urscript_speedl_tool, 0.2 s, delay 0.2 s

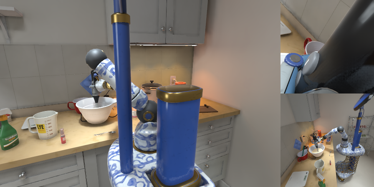R -368 232 1123, -83 14 54, 55 0 84, 4, tips 0 -3 142, 12 12 142, -6 7 137. Base. Camera 497, 0 25 97, 100 1 0

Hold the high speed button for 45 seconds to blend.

speedl(in_tool([0.000, -0.005, 0.008, 0.00, 0.00, 0.00]), a=5)
rq_move(255)
set_thumb([0.000, 0.000, 0.000])
set_index([0.000, 0.000, 0.000])
set_middle([0.000, 0.000, 0.000])
set_base([0.000, 0.000, 0.00])
